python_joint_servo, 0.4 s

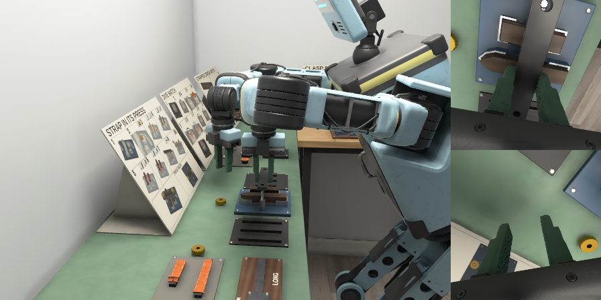R joints 122 15 -95 89 94 -87 -151, 510 -23 72, 0 0 -100, -70 71 0, 35. L joints 133 32 -103 124 98 -79 -3, 388 102 85, 0 0 -100, -100 4 0, 25. Torso joints 395. Base. Camera 379 1186 500, 10 -95 -30, -100 -10 -2
right.servo_j([2.127, 0.257, -1.655, 1.548, 1.642, -1.510, -2.636])
right.gripper.move(0.035)
left.servo_j([2.324, 0.561, -1.803, 2.157, 1.719, -1.372, -0.059])
left.gripper.move(0.025)
torso.move(0.395)
base.move(0.000, 0.000, 0.000)

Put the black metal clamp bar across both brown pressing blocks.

left.servo_j([2.314, 0.558, -1.809, 2.156, 1.705, -1.366, -0.055])
left.gripper.move(0.000)
